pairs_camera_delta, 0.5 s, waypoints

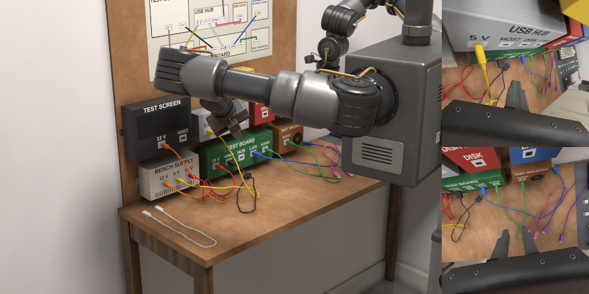R 292 -113 1925, -16 85 50, 70 -26 67, 26. L 48 -36 1838, 29 48 83, 86 -51 -1, 0. Base. Camera 780, -2 -94 -35

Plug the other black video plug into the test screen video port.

R: position x=+1 y=-1 z=-3 rotation rx=+0.2 ry=-0.1 rz=+0.2 | L: position x=+43 y=+54 z=+75 rotation rx=-5.8 ry=-28.1 rz=+11.1 | base forward=-1 left=+0 turn_left=+0.0
